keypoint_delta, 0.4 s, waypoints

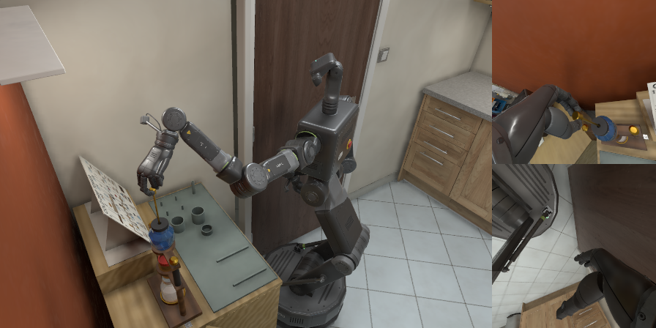R 362 1338 1554, 90 42 -8, -32 80 51, 96, tips 15 -12 123, 21 106 124, 4 106 125, -13 107 122, -28 104 102. L -280 714 842, -2 100 -1, 52 2 85, 12, tips 15 -33 124, 24 -60 125, 6 -60 125, -10 -42 56, -22 -42 51. Base. Camera 2055, 0 59 80, 100 0 0

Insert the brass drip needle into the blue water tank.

R500500500500500500500500500 L500579500494500491506501510t503485495i498510496m500507497r500500500l500500500 B500500500
